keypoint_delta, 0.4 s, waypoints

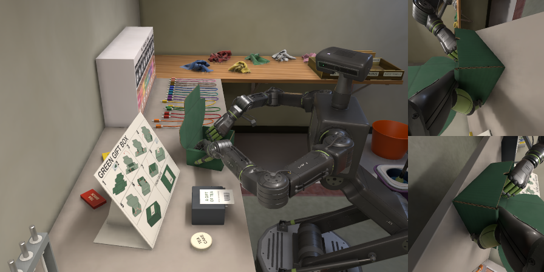R 55 783 1393, -62 72 33, -32 15 -93, 4, tips 13 39 123, 21 58 123, 4 58 123, -12 57 120, -27 63 109. L -11 775 1182, -66 71 23, -28 5 -96, 15, tips 14 -33 124, 21 -63 123, 4 -62 123, -13 -67 122, -28 -68 109. Base. Camera 804, 1 49 87, 100 -2 0

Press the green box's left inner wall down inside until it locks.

R503514502492497494495496502t505528486i499493498m500498499r500500500l500500500 L500505493503493528496493500t503469487i499508498m500506499r500503500l500503500 B500500500
